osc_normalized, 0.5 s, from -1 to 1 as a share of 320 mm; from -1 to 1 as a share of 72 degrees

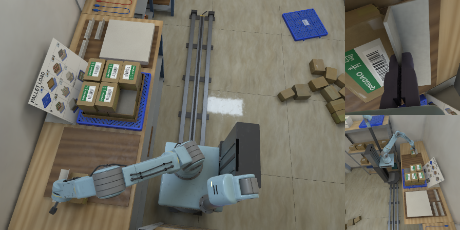R 652 208 130, 39 -3 -92, 92 1 39, 2. Base. Camera 111 274 1391, 4 -39 -92, -99 -11 0

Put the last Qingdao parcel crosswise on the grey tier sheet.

[-0.170, 0.000, -0.011, 0.024, 0.302, 0.000, 1.00, 0.000, 0.000, 0.000]
